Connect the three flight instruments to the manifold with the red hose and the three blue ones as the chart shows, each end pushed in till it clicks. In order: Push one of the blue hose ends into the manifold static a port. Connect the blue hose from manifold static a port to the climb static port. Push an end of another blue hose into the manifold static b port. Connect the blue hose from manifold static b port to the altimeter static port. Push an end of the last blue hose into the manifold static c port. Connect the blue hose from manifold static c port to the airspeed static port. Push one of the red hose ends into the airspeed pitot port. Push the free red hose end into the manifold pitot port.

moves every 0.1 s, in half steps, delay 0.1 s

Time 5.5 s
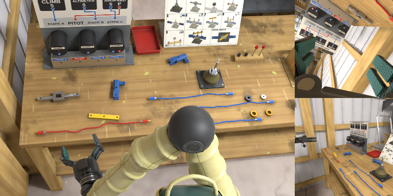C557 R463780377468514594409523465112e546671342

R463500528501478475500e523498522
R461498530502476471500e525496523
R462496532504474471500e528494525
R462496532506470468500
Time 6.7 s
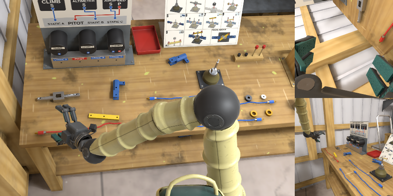C557 R442778400432535565488581443112e563670358

R501504545530454459500e542504534
R511508545532454459500e542506534
R518510547532452459500e544506534
R526514548534450458500e544506534
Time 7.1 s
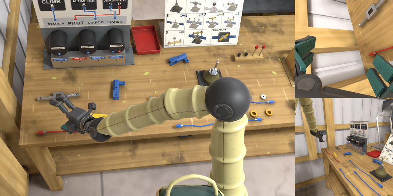C557 R442779409426543551526589462112e571671364

R536518548534450458500e543506532
R545520548534452458500e541508530
R551524551534450458500
R560528553533450461500
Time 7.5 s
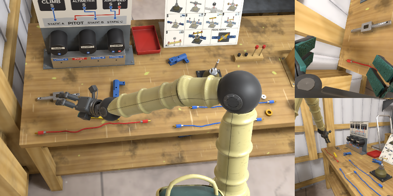C557 R451783421426558535563577507112e580672371

R570532553531450461500
R576534552528450459500
R582534551526450460500e533508520
R588536549525452462500e532508516
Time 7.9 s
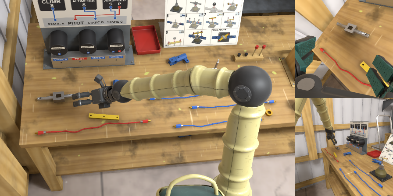C557 R466790433435572523572549549112e589674378

R592534548523452463500
R598536547519454463500
R597534545515456464500e528510515
R599532543513456465500e521508512
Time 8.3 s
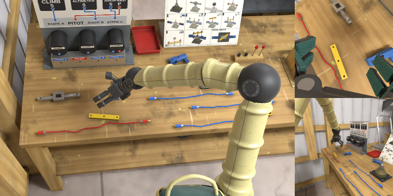C557 R487798443450585515558520579112e598677383

R597530537512458467500e521508512
R597528535508460468500e521508512
R595526534506464470500e518508510
R590522530505466473500e518508510
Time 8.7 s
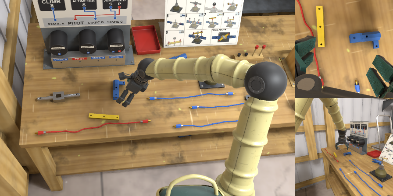C557 R506804451466593509535504593112e604680386

R587518525503468473500e516508509
R580516522501472475500e512506508
R572514520500474480500e509506506
R565512517498478482500e509506506
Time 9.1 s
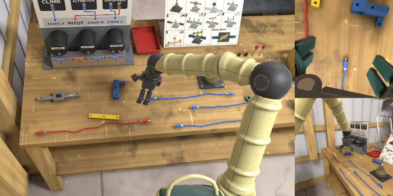C557 R526809457482598505512497599112e610682389

R558510513496482482500
R549506510497484484500
R538504508498486488500
R530502506500490492500
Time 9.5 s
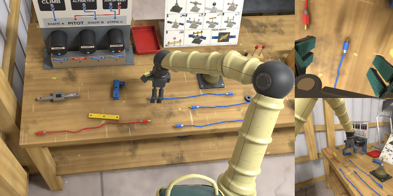C557 R540811460495600500494499600112e613684391

R519502504501494494500
R511500502499496496500
hold
R500500500
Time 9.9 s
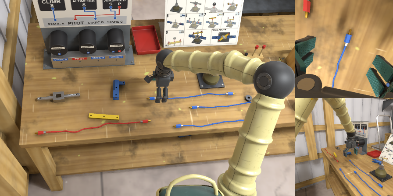C557 R545812461499600500489500599112e614684391

hold
hold
hold
R500506500500500500460
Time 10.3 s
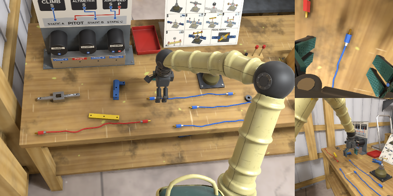C557 R544812461499600500490500599112e614684391

R498514500500500500460
R496528503500500500460
R497538505500498500460
R497542505500498500464
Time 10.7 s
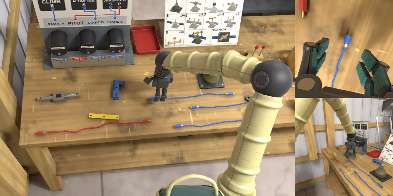C557 R544816462499600500489500599066e612685393

R496540503
R496536501
R498530500
R500526500
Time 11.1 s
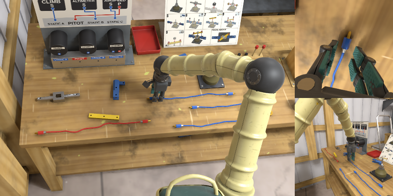C557 R543825463499600500489500599036e609688397

R500522500
R500516500
R500510500
R500508498
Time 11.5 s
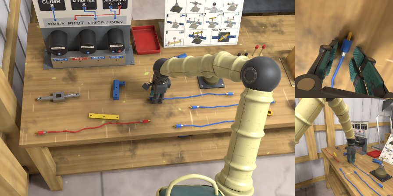C557 R544828463499600500489500599036e608690399

hold
hold
R500506498
R500504498498500500490
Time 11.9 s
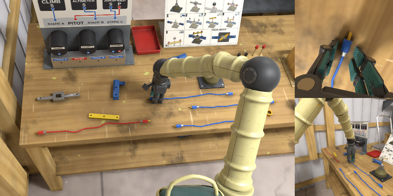C557 R544828463499600501489499599036e607690399

R498504498498500500490
R500504498498500500466
R500504498
hold
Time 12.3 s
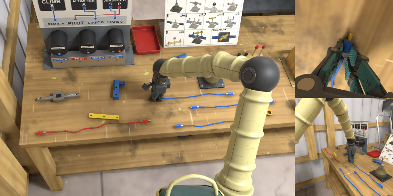C557 R543829463500600501488499599016e606690399

hold
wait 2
R497492496
R495480495
R489458494
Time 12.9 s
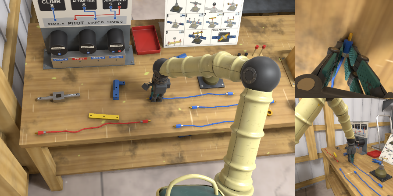C557 R543828462499600500489500599016e607690399

R478444492502502502500
R457444488506504507500
R437456482510506510500
R416470479513510514500
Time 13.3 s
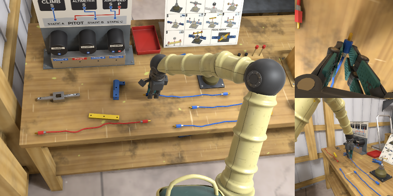C557 R536817460496600503491497600016e607685394

R399478476515512515500
R392482473518512519500
R388484474519512521500
R390484474519514521500
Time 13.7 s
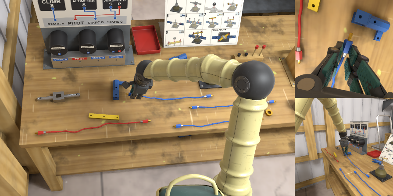C557 R515812455485598516500484599015e595679386

R389486478518514519500
R391488486512514518500
R395490497506516517500
R403498516497518515500
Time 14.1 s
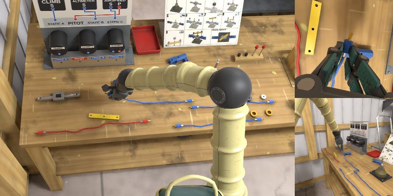C557 R494809451476593527511475596015e576676377

R406502532488520513500
R410506547478522511500
R414508557471522510500
R417510562468522511500
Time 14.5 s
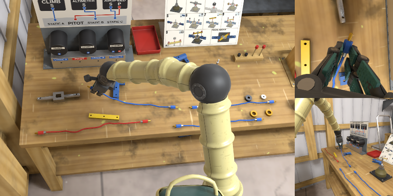C557 R473810457472593523528485595015e565683384

R419510564467524509500
R420510559467526509500
R425510554469528510500
R434510544470534512500
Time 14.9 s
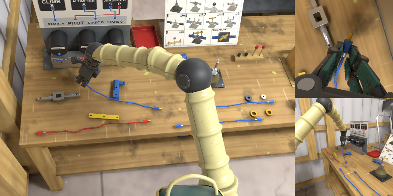C557 R453812471468595503547513587015e558700402

R444510534470538512500
R453510522472544512500
R462510514472548512500
R467510507474552513500
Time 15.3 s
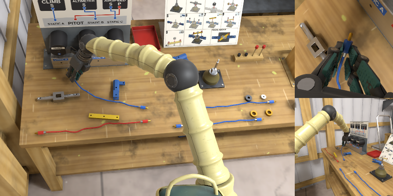C557 R441814478459591493568535564015e551713411

R469510506474552512500
R472512504474550512500
R474510503476546511500
R480506504481536508500
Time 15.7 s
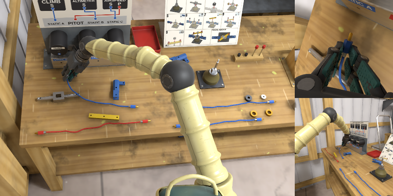C557 R435817479449585493581551527015e548717412

R486502503489522504500
R494502499495510503500
hold
hold
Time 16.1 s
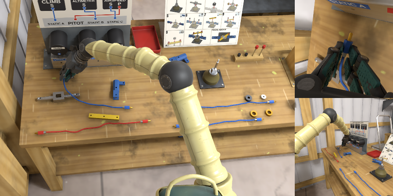C557 R432818479445583494582556511015e547718413

hold
R494498509
R490498522
R488498529
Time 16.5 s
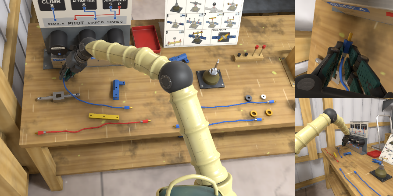C557 R432817481444583494582556511015e547718413

R488498529
R489496525
R491498518
R492500512
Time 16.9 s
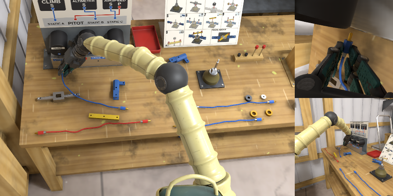C557 R429817486445583493582556511015e544723415

R494504509
R493508507
R491508508
R495502507
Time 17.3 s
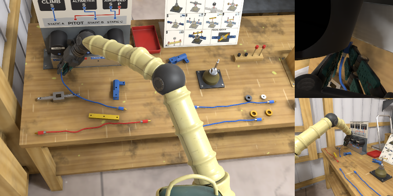C557 R428818489444583493582556511015e542726416

R499498506
R499498506
hold
hold
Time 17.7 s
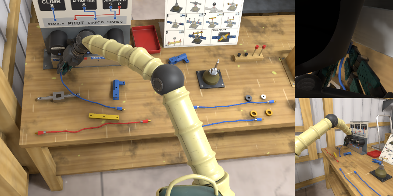C557 R427818489445583493582556511015e542728416

hold
R498498509
R497498515
R498498519
R496500521
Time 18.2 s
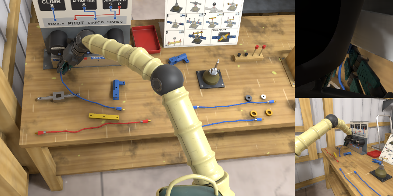C557 R427818491445583493582556511015e541729416

R496500519502502502500
hold
hold
R499498504
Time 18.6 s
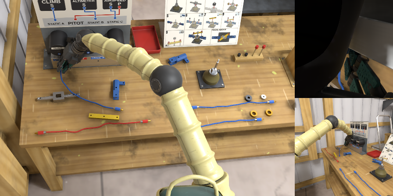C557 R427818492445583493582556510015e540730417

R498498498
R499498496
R499498494
hold
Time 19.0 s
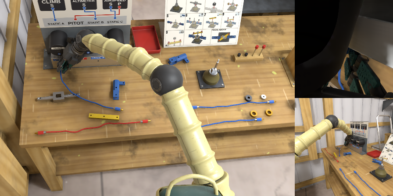C557 R427818492444583494582556510015e541729417

hold
R500498498
R500498500500500500514
R498498500500500500512
hold
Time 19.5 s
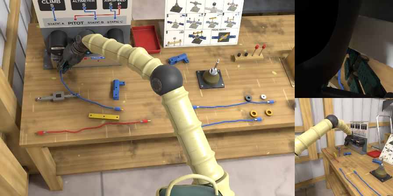C557 R427818492444583494582556510017e541729417

hold
R502500500
hold
hold
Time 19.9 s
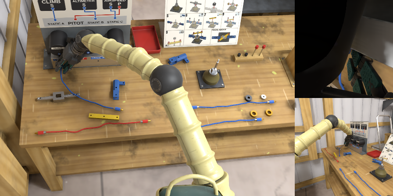C557 R427818492444583494582556510028e541729417

hold
R504494497
R511484496
R524468487
R534452477
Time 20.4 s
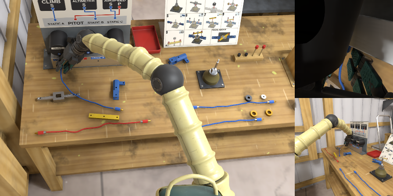C557 R427818492444583494582556510028e542728416

R544438464
R550432457500502498500
R557440451497512496500
R557454451497520496500e553418452
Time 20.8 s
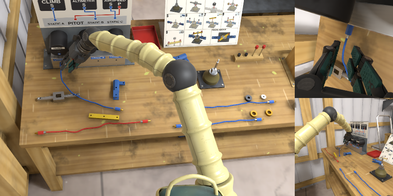C557 R437805485444583495582556510028e551713411

R538474468498516498500e549456482
Re542498514
R500504500500500498500e535520532
Re535524534
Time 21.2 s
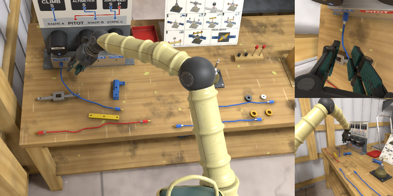C557 R445799478445583500583555500028e562703407

Re535524534
R500498500e535528534
Re535530534
R502498500500500500520e535528532
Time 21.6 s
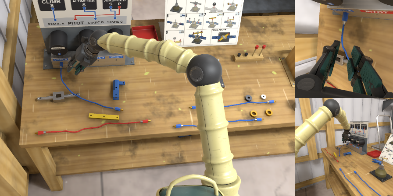C557 R445799478445584500584555500028e570708414

R527496480499522496500e543486499
R557498458497552495500e539432451
R572502442494570493500e505392403
R574514442494576489500e450382367
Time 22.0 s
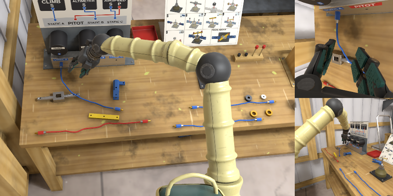C557 R449799476447585505584553490047e578704413

R573526450491580486500
R582530450484586483500
R587530447478590482513
R585534446469590480500
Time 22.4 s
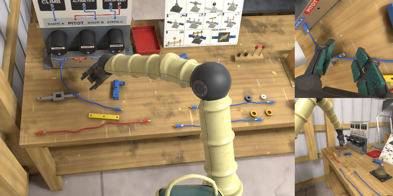C557 R465803464462589527567546442048e563683383

R580538445461588479500e421496433
R579540445455584481500e445508469
R570534451458574484500e459512490
R548524464469554488500e474512501
